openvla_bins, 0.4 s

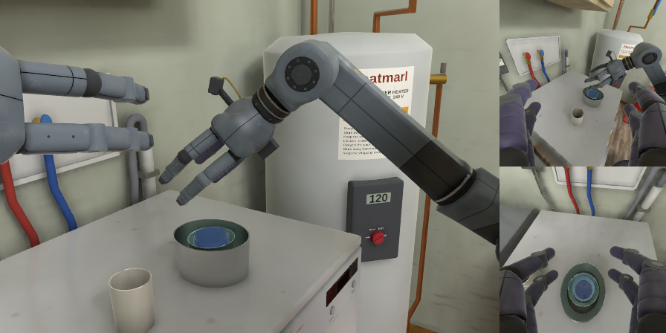R -95 16 737, -67 57 47, 38 -28 88, 93, tips 22 -56 176, 22 56 176, -22 56 176, -22 -56 176. L -191 -37 407, 10 1 99, 99 -10 -10, 151, tips 22 88 176, 22 -88 176, -22 -88 176, -22 88 176. Camera 405, -3 -96 -29

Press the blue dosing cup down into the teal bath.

122 114 126 128 128 128 158 128 128 128 128 128 128 128 128 128 128 128 128 128 128 128 128 128 128 255 128 128 128 128 128 128 128 128 128 128 128 128
